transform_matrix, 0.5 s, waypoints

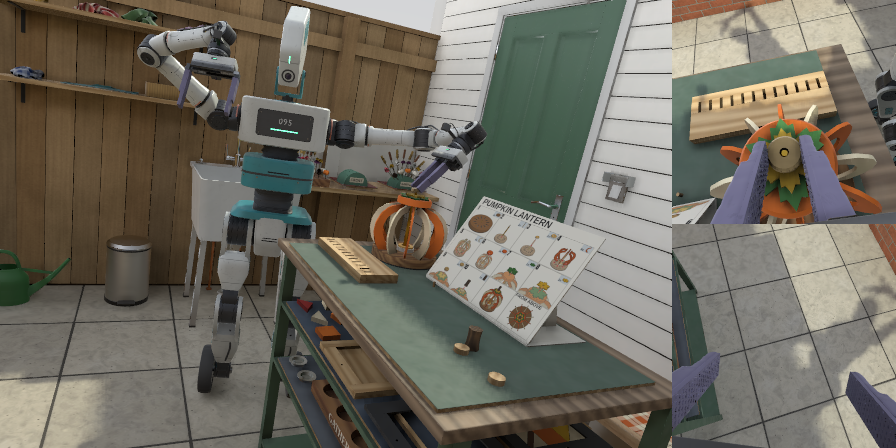R 441 -251 402, 49 -9 -87, -17 -99 0, 128. L 449 443 257, 14 -64 -76, -98 -19 -1, 32. Base. Camera 1912 -55 459, -96 16 -24, 13 98 16
right matrix: 0.853 -0.170 0.494 0.441 -0.145 -0.985 -0.088 -0.251 0.501 0.003 -0.865 0.402; gripper: 0.128
left matrix: 0.140 -0.981 0.135 0.449 -0.745 -0.194 -0.639 0.443 0.653 -0.011 -0.758 0.257; gripper: 0.032
base: 0.000 0.000 0.000

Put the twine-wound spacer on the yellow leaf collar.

right matrix: 0.856 -0.171 0.487 0.441 -0.145 -0.985 -0.091 -0.252 0.496 0.008 -0.868 0.401
left matrix: 0.141 -0.981 0.134 0.449 -0.746 -0.194 -0.637 0.443 0.651 -0.010 -0.759 0.251; gripper: 0.000
